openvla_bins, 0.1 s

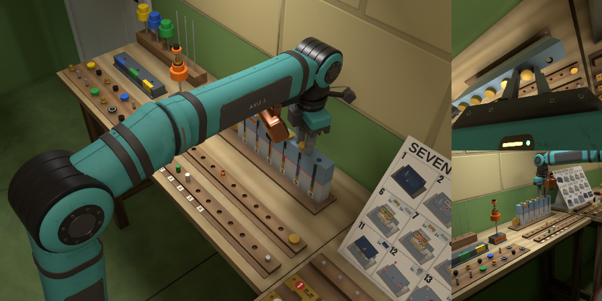R 184 -15 1085, 1 71 70, 35 65 -67, 30. Camera 885, -1 -72 -70

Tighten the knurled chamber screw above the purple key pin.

128 128 128 129 158 157 43
